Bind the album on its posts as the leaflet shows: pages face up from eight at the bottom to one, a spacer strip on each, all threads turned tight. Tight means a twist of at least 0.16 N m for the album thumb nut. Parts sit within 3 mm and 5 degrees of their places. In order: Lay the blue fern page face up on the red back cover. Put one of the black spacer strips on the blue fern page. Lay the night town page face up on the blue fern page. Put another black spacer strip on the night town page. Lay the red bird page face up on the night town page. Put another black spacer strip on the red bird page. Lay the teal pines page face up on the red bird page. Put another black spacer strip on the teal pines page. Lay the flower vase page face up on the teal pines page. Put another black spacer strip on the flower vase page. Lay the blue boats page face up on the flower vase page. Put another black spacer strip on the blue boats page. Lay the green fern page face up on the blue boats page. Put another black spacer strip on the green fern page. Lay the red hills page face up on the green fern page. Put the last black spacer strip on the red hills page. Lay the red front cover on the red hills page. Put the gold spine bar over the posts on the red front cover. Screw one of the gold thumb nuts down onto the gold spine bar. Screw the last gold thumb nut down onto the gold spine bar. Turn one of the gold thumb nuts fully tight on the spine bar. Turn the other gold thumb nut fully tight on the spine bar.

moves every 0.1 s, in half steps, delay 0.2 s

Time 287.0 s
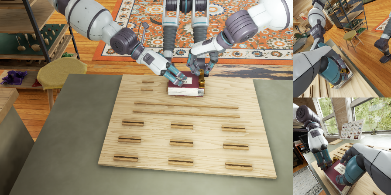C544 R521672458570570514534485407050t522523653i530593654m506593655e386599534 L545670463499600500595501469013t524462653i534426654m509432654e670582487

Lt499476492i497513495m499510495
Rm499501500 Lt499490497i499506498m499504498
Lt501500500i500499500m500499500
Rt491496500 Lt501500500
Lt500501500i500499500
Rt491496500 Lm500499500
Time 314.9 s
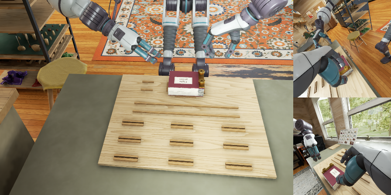C544 R496647462570570514534484407051t521523653i530593654m506593654e375593562 L562648462498600498597501477035t522470653i534415654m509415654e685573502

hold
hold
hold
hold
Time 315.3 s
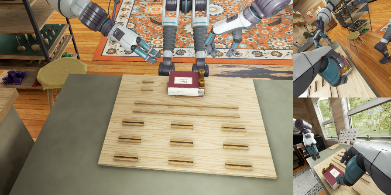C544 R496646462570570514534484407051t521523653i530593654m506593654e375593562 L562647461499600499597501477034t522469653i534415654m509415654e686572503

hold
R500500500
hold
hold
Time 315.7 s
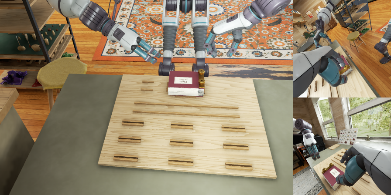C544 R496646462570570514534484407051t521523653i530593654m506593654e375593562 L562647462499600499597501477034t522469653i534415654m509415654e686572503

hold
hold
hold
hold
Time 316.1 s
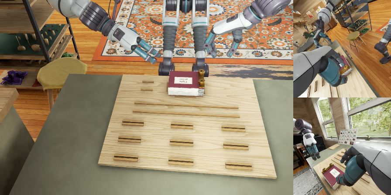C544 R496646462570570514534484407051t521523653i530593654m506593654e375593562 L562647462499600499597501477034t522469653i534415654m509415654e686572503

done
